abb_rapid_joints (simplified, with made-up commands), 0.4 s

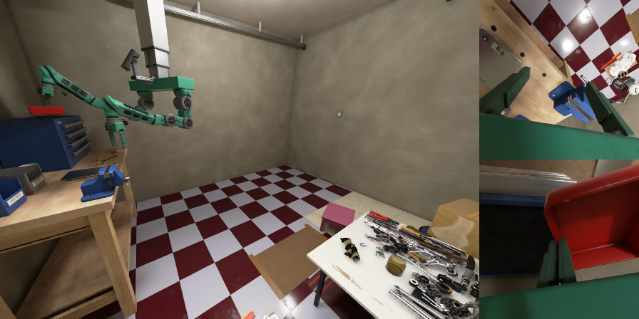R joints 19 49 51 33 107 165 102, 606 -432 907, 26 -5 -97, 25 97 2, 4. L joints -7 0 88 25 118 150 126, 518 169 694, 0 0 -100, 0 100 0, 104. Torso joints 447. Base. Camera 1079 1279 928, -85 -41 -32, -43 90 0
T_ROB_R: MoveAbsJ [18.7,49.2,51.1,33.0,107.1,164.9,102.2], v10, fine, tool0;
T_ROB_R: g_MoveTo 3.6;
T_ROB_L: MoveAbsJ [-7.3,-0.2,88.5,25.2,118.4,149.8,125.6], v10, fine, tool0;
T_ROB_L: g_MoveTo 104.0;
Set_torso [446.9];
Set_base [0.0,0.0,0.0];

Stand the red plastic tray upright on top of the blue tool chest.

T_ROB_R: MoveAbsJ [27.7,54.2,42.9,35.8,110.1,162.5,102.9], v300, fine, tool0;
T_ROB_R: g_MoveTo 0.0;
T_ROB_L: MoveAbsJ [-7.3,-0.1,88.4,25.2,118.3,149.8,125.7], v10, fine, tool0;
